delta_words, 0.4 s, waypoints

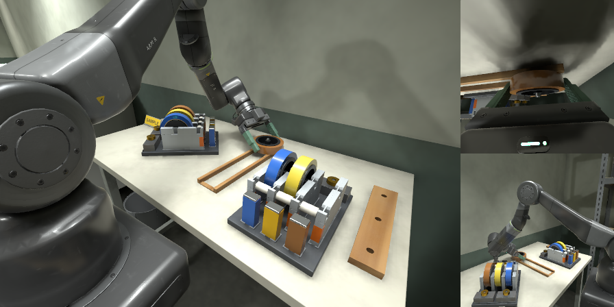R 126 302 652, 50 67 -56, 74 0 67, 102. Base. Camera 331, 0 46 89, 100 -1 0

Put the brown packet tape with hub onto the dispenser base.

R right 1 up 35 near 4 tipaway 1 cw 1 tipleft 1 close 10
